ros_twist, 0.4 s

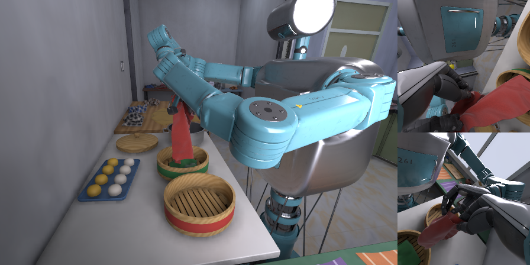R 452 -69 1145, -7 -2 -100, -28 96 0, 0, tips 14 40 125, 22 49 125, 7 50 126. L 402 -54 1104, 10 -74 -66, 99 14 0, 0, tips 14 -39 125, 22 -49 125, 4 -49 125. Base. Camera 510 601 1274, -18 -92 -36, -98 18 3

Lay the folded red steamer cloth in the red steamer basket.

right_twist: {linear: {x: 0.003, y: 0.009, z: 0.000}, angular: {x: -0.01, y: 0.03, z: -0.33}}
right_gripper: {position: 0.000}
right_thumb: {thumb_x: 0.000, thumb_y: 0.000, thumb_z: 0.000}
right_index: {index_x: 0.000, index_y: 0.000, index_z: 0.000}
right_middle: {middle_x: 0.000, middle_y: 0.000, middle_z: 0.000}
left_twist: {linear: {x: -0.015, y: 0.030, z: 0.019}, angular: {x: 0.25, y: 0.03, z: 0.27}}
left_gripper: {position: 0.000}
left_thumb: {thumb_x: 0.000, thumb_y: 0.000, thumb_z: 0.000}
left_index: {index_x: 0.000, index_y: 0.000, index_z: 0.000}
left_middle: {middle_x: 0.000, middle_y: 0.000, middle_z: 0.000}
cmd_vel: {linear: {x: 0.000, y: 0.000}, angular: {z: 0.000}}
